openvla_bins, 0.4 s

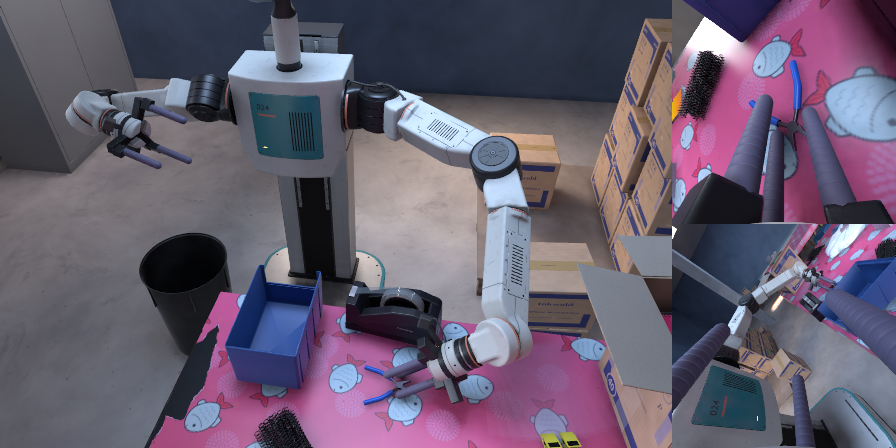R -361 -170 1177, 90 37 -23, -43 63 -65, 116. L 126 326 1088, -76 45 46, 38 -26 89, 39. Camera 982, -4 -76 -65

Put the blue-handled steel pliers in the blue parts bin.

128 128 128 128 128 128 255 129 130 130 129 128 128 60
